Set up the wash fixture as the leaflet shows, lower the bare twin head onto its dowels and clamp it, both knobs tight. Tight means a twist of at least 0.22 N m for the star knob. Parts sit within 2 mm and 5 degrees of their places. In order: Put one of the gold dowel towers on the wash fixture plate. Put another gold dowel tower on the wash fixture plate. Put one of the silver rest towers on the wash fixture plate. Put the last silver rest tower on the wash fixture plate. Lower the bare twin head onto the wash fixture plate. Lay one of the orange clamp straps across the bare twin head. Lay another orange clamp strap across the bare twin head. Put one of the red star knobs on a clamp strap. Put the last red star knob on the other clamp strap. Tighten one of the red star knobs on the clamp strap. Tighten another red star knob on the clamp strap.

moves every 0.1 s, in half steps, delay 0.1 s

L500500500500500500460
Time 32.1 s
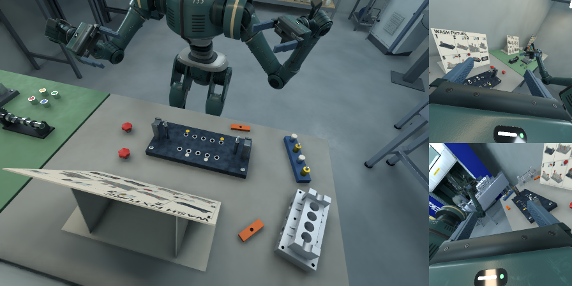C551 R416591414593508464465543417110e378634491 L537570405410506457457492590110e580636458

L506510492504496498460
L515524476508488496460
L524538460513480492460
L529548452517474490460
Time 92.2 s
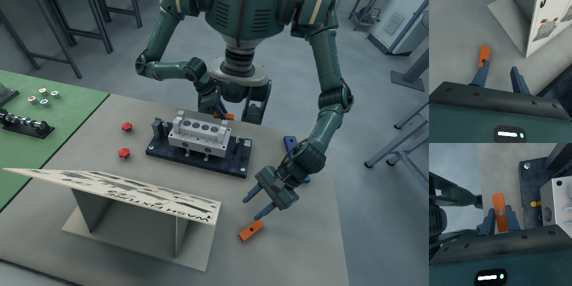C551 R513640396554584493487500401023e430621446 L532647300447579468449501586046e602607380

R394452503500504500500 L515510476499490502500
R394450503500506500500
R394450503e439444547
R396452501500504500500
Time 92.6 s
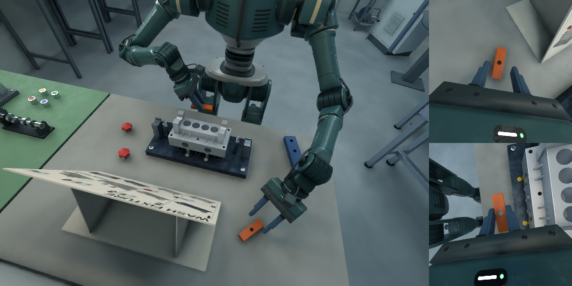C551 R491630396553584491483500401023e415610454 L536649294448578464443500582046e600606380

R397454493501504498500
R403456477501506498500
R428470443500506500500
R455484411500504500500
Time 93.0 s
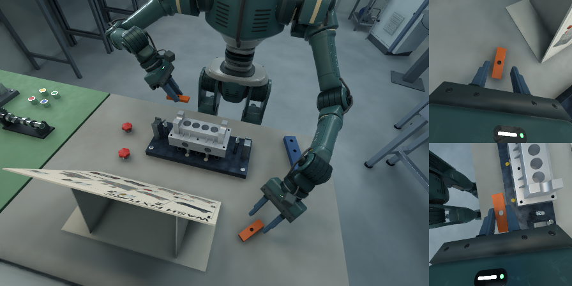C551 R470621394553584489480500402023e405599462 L536649294448578464443500582046e600606380

R477498402500504500500
R485506411500504500500
R493520441
R496530468
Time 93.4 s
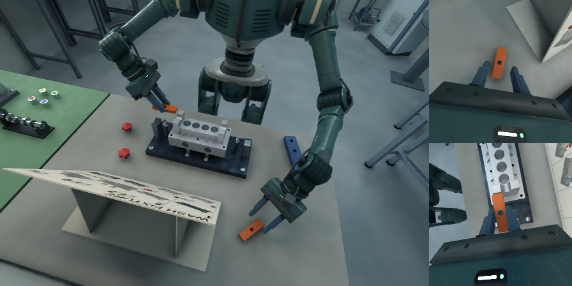C551 R463620376553584488477501403023e408600448 L536649294448578464443500582046e600606380

R498524489
hold
R502502501500502500500
R502500501
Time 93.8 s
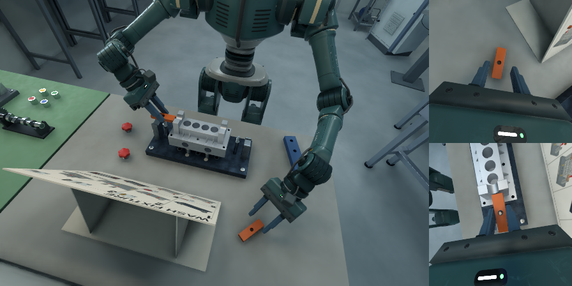C551 R462624372553584488477500403023e410602446 L536649294448578464443500582046e600606380

hold
hold
R499500502497500500500
R500502503
R501506506496498502500
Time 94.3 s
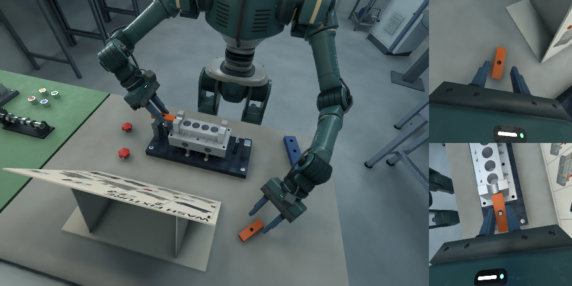C551 R462624372553584487476500403023e410602446 L536649294448578464443500582046e600606380

R501508506496498502500
R499510504
R499510502
R500510500
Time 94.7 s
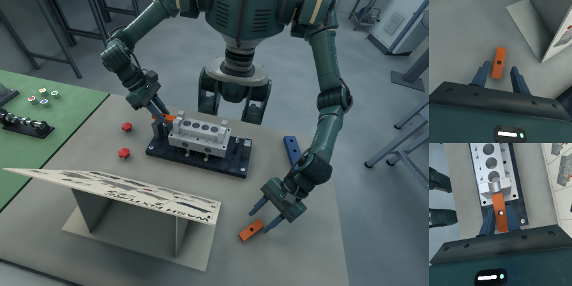C551 R462626373552584485477497403023e410602448 L536649294448578464443500582046e600606380

R500510500
R500510500
R500510500
R500512500
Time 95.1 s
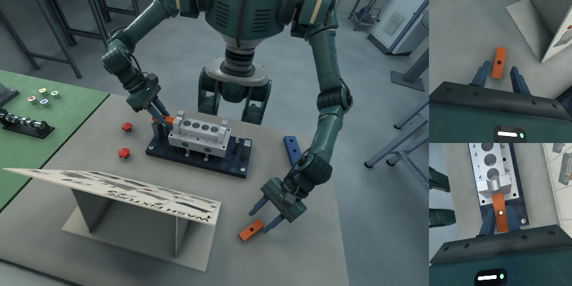C551 R462628373552584485477497403023e410603449 L536649294448578464443500582046e600606380

R500512500
R500510500
R500508500
R500510500
